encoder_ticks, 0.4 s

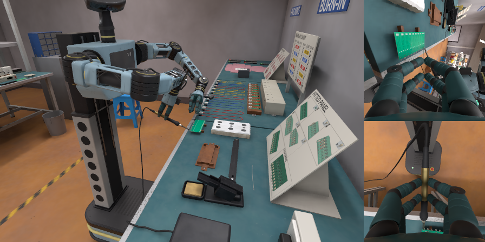R joints 84 9 -97 100 104 -85 -6, 282 43 87, -37 -4 -93, -10 100 -1, 6, tips 18 -10 130, 19 13 130, -19 12 130, -19 -11 130. L joints 88 70 -122 101 -17 49 -112, 409 172 78, -1 -89 -45, -1 -45 89, 0, tips 19 7 131, 19 -8 131, -19 -7 131, -19 8 131. Torso joints 679. Base. Camera 653 -839 523, -26 86 -44, 96 29 -1
2998,2151,943,3188,3230,1079,1983,6,18,-10,130,19,13,130,-19,12,130,-19,-11,130,3046,2848,662,3202,1857,2607,771,0,19,7,131,19,-8,131,-19,-7,131,-19,8,131,679,0,0,2048

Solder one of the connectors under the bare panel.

2998,2151,943,3187,3231,1078,1983,0,19,15,115,19,-25,102,-19,-25,103,-19,21,111,3044,2843,663,3206,1858,2599,773,0,19,5,130,19,-7,130,-19,-7,130,-19,7,130,679,0,0,2048
